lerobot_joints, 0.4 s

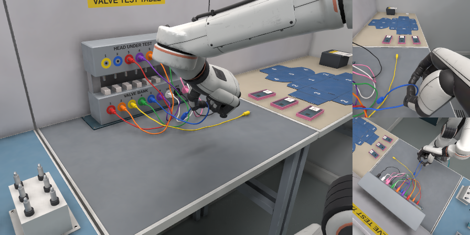R joints -29 -9 121 -76 98 126, 502 21 975, 49 -11 -86, -23 -97 0, 0, tips 25 56 154, 26 75 157, 9 64 89, -14 61 80, -31 59 72. Torso joints 357. Base. Camera -83 460 1312, 77 -45 -45, -50 -87 1
{"j1.pos": -29.2, "j2.pos": -9.5, "j3.pos": 120.7, "j4.pos": -76.1, "j5.pos": 97.7, "j6.pos": 125.5, "grip.pos": 0, "thumb_x.pos": 24.8, "thumb_y.pos": 55.5, "thumb_z.pos": 154.2, "index_x.pos": 26.5, "index_y.pos": 74.5, "index_z.pos": 156.8, "middle_x.pos": 9.4, "middle_y.pos": 63.9, "middle_z.pos": 88.9, "ring_x.pos": -14.1, "ring_y.pos": 60.9, "ring_z.pos": 79.7, "little_x.pos": -31.2, "little_y.pos": 59.2, "little_z.pos": 72.0, "t1.pos": 357.3, "forward.pos": 0.0, "left.pos": 0.0, "turn_left.pos": 0.0}

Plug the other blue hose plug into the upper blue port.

{"j1.pos": -29.3, "j2.pos": -9.2, "j3.pos": 120.6, "j4.pos": -76.4, "j5.pos": 99.2, "j6.pos": 125.3, "grip.pos": 0, "thumb_x.pos": 25.5, "thumb_y.pos": 64.8, "thumb_z.pos": 150.1, "index_x.pos": 28.3, "index_y.pos": 65.2, "index_z.pos": 151.7, "middle_x.pos": 9.4, "middle_y.pos": 64.0, "middle_z.pos": 88.8, "ring_x.pos": -14.3, "ring_y.pos": 61.2, "ring_z.pos": 79.6, "little_x.pos": -30.6, "little_y.pos": 59.2, "little_z.pos": 71.9, "t1.pos": 357.3, "forward.pos": 0.1, "left.pos": 0.1, "turn_left.pos": 0.0}
